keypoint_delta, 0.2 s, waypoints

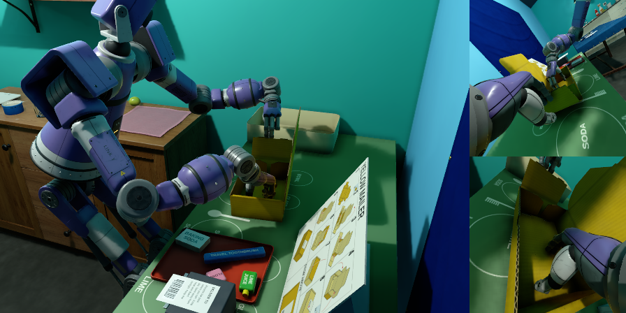R 66 684 984, 1 100 0, 70 -1 72, 71, tips 15 3 124, 23 88 125, 6 90 125, -10 41 65. L 116 590 1258, -2 90 -43, 4 43 90, 26, tips 15 -26 125, 24 -67 126, 6 -67 125, -10 -40 66. Base. Camera 1461, -1 47 88, 100 2 0

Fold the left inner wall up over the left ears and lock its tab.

R499509499500499502493502496t500502500i500500500m500499501r500500500 L496493470497499498493493491t500500500i500500500m500499501r500501500 B500500500
